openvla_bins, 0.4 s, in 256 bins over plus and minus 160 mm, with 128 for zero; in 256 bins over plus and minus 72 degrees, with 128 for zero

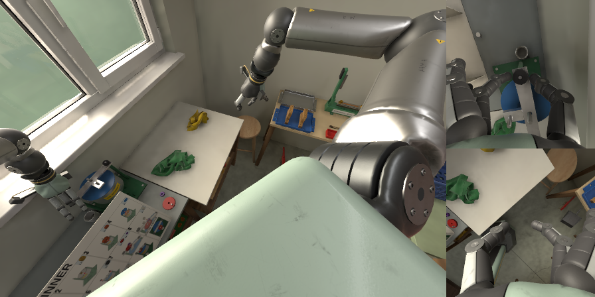R 98 -192 659, -14 35 93, 85 -45 29, 37, tips 0 -28 145, 23 102 129, 0 26 146, -23 102 129. L -630 206 608, -15 72 68, -78 -50 36, 30, tips 0 25 145, 23 -92 137, 0 -23 146, -23 -93 137. Base. Camera 838, 0 -55 -84

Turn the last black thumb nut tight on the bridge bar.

128 128 128 128 128 128 75 128 128 128 128 128 128 128 128 128 128 128 128 128 128 127 128 127 127 62 128 128 128 128 124 125 128 128 128 128 124 125 128 128 128
